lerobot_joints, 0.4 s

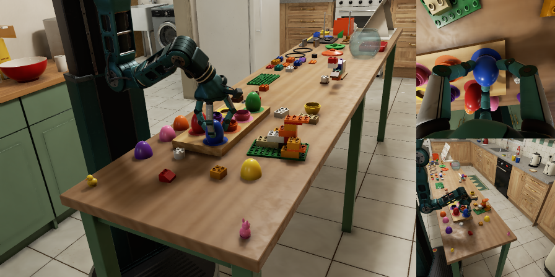R joints -13 -11 127 33 -92 132, 317 118 64, 0 0 -100, -34 -94 0, 43, tips 0 -29 152, 27 15 152, -26 15 152. Torso joints 766. Base. Camera 1096 -502 487, -72 55 -41, 63 77 -8
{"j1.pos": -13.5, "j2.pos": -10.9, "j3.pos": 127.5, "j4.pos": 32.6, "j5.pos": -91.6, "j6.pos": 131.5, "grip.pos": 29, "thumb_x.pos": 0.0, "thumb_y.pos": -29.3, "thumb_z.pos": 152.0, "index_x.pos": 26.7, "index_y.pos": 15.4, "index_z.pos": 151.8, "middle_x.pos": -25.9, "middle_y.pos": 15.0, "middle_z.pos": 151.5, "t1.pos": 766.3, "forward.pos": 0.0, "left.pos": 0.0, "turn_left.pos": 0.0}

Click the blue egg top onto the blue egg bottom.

{"j1.pos": -13.4, "j2.pos": -11.0, "j3.pos": 127.3, "j4.pos": 32.6, "j5.pos": -91.5, "j6.pos": 131.4, "grip.pos": 35, "thumb_x.pos": 0.0, "thumb_y.pos": -32.8, "thumb_z.pos": 152.4, "index_x.pos": 30.6, "index_y.pos": 17.5, "index_z.pos": 152.3, "middle_x.pos": -29.8, "middle_y.pos": 17.1, "middle_z.pos": 152.0, "t1.pos": 766.2, "forward.pos": 0.1, "left.pos": 0.0, "turn_left.pos": 0.0}
